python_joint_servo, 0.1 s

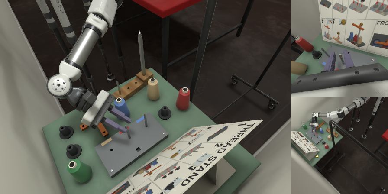R joints 16 89 114 60 -44 -84 69, 878 -375 894, 79 33 -53, 38 -92 0, 26. Torso joints 673. Base. Camera 1135 -504 1379, -46 41 -79, 72 69 -7
arm.servo_j([0.284, 1.558, 1.992, 1.045, -0.766, -1.472, 1.197])
arm.gripper.move(0.026)
torso.move(0.673)
base.move(0.000, 0.000, 0.000)

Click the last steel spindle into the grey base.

arm.servo_j([0.176, 1.623, 1.982, 1.289, -0.757, -1.520, 1.155])
arm.gripper.move(0.032)
